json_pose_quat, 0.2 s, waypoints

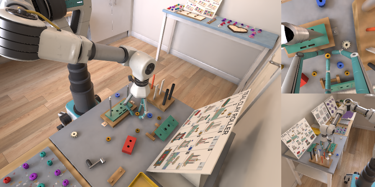R 545 -32 12, 1 0 -100, 70 71 1, 31, tips 0 -22 199, 19 11 199, -19 11 199. Base. Camera 835 -450 637, -41 60 -69, 76 64 10
{"arm": {"position": [0.545, -0.032, 0.012], "rotation": [0.002, 0.379, 0.925, 0.003], "gripper": 0.031, "thumb": [0.000, -0.022, 0.199], "index": [0.019, 0.011, 0.199], "middle": [-0.019, 0.011, 0.199]}, "base": [0.000, 0.000, 0.000]}

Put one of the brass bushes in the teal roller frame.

{"arm": {"position": [0.545, -0.032, 0.014], "rotation": [0.005, 0.379, 0.925, -0.001], "gripper": 0.022, "thumb": [0.000, -0.017, 0.199], "index": [0.016, 0.009, 0.199], "middle": [-0.015, 0.009, 0.199]}}
